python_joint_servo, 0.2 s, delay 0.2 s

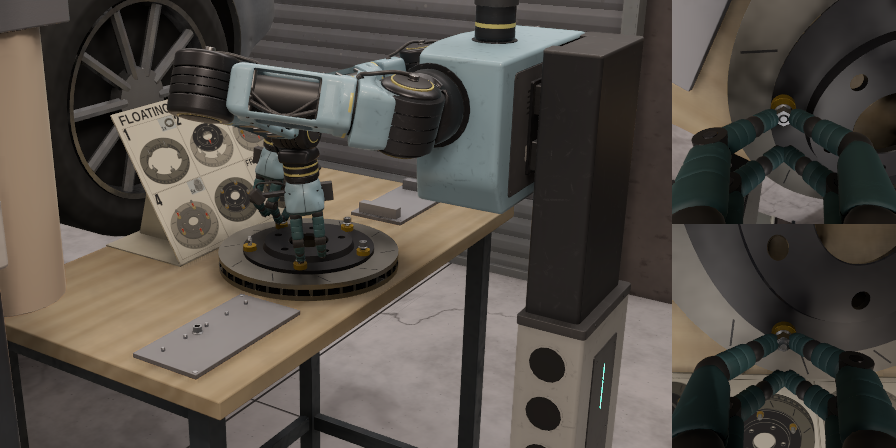R joints 79 21 -92 85 -105 80 152, 514 -47 913, 11 1 -99, -4 100 0, 6, tips 18 -11 130, 19 11 130, -19 5 127, -19 -5 128. L joints 103 35 -119 124 92 -63 -150, 336 85 916, -8 -6 -99, 59 -81 0, 6, tips 19 11 130, 19 -12 130, -19 -5 128, -19 5 128. Torso joints 734. Base. Camera -565 1375 1546, 52 -78 -35, -84 -55 0
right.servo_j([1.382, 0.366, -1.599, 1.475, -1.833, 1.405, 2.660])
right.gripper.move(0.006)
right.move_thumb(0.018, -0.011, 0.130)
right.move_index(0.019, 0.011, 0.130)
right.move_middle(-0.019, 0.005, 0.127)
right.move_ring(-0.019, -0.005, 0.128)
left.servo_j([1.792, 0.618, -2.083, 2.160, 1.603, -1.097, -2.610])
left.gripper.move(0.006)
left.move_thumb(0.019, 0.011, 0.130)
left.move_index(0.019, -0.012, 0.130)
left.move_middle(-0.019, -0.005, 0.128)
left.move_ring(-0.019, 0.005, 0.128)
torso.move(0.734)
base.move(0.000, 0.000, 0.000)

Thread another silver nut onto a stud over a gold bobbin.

right.servo_j([1.386, 0.365, -1.603, 1.472, -1.818, 1.387, 2.453])
right.gripper.move(0.013)
right.move_thumb(0.018, -0.016, 0.130)
right.move_index(0.019, 0.015, 0.130)
right.move_middle(-0.019, 0.009, 0.128)
right.move_ring(-0.019, -0.009, 0.128)
left.servo_j([1.785, 0.623, -2.081, 2.162, 1.582, -1.083, -2.396])
left.gripper.move(0.013)
left.move_thumb(0.019, 0.016, 0.130)
left.move_index(0.019, -0.016, 0.130)
left.move_middle(-0.019, -0.010, 0.129)
left.move_ring(-0.019, 0.010, 0.129)
